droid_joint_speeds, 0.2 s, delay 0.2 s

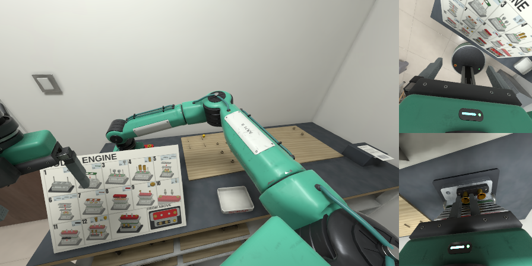R joints 101 14 -109 81 91 -76 -88, 678 -36 87, 19 -9 -98, 43 90 0, 19. L joints 117 39 -83 120 -59 100 -95, 411 124 317, 0 0 -100, 0 -100 0, 110. Torso joints 545. Base. Head -32 33. Camera 131 -47 556, 71 -45 -55, -53 -85 0

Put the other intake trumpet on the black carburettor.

[-0.02, 0.00, -0.01, 0.00, -0.01, 0.01, 0.01, 0.69, 0.00, 0.00, 0.00, 0.00, 0.00, 0.00, 0.00, 0.00, 0.000, 0.000, 0.000, 0.00, 0.00, 0.00]
